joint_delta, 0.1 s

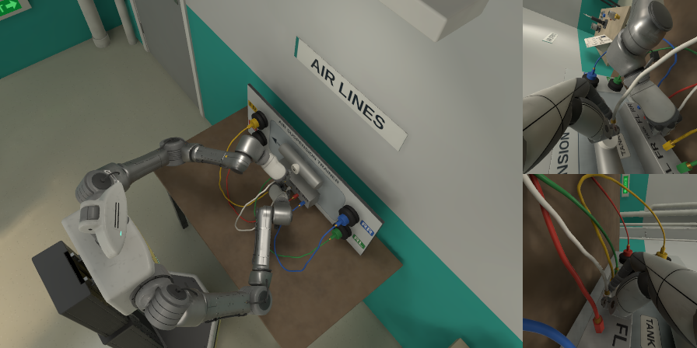R joints 37 21 -42 87 44 -39 -68, 755 -6 864, 78 11 -62, -13 99 1, 1, tips 17 38 132, 17 61 137, 7 49 68, -11 46 60. L joints 55 26 -41 100 49 -68 -34, 725 -13 1035, 56 2 -83, -2 100 1, 3, tips 16 -34 135, 17 -58 136, 7 -49 68, -11 -47 60. Torso joints 761. Base. Camera 131 -603 2493, 31 39 -87, 80 -61 1

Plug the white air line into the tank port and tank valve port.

R507501497491508504491499t508534482i508461479m500500500r500500500 L503499500489503504495497t505471489i505526488m500500499r500500499 B500500500
